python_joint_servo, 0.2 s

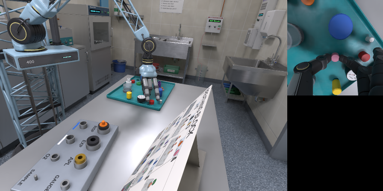R joints -33 45 1 99 -9 34 73, 653 369 30, 7 -4 -100, 84 -53 8, 18, tips 0 -22 175, 30 109 169, 0 20 177, -30 108 169. Torso joints 551. Base. Camera 1180 -348 439, -55 72 -43, 77 63 6
arm.servo_j([-0.573, 0.785, 0.018, 1.730, -0.156, 0.599, 1.275])
arm.gripper.move(0.018)
arm.move_thumb(0.000, -0.022, 0.175)
arm.move_index(0.030, 0.109, 0.169)
arm.move_middle(0.000, 0.020, 0.177)
arm.move_ring(-0.030, 0.108, 0.169)
torso.move(0.551)
base.move(0.000, 0.000, 0.000)

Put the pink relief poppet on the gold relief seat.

arm.servo_j([-0.574, 0.764, 0.016, 1.733, -0.151, 0.616, 1.278])
arm.gripper.move(0.003)
arm.move_thumb(0.000, -0.011, 0.171)
arm.move_index(0.030, 0.103, 0.173)
arm.move_middle(0.000, 0.003, 0.171)
arm.move_ring(-0.030, 0.100, 0.174)
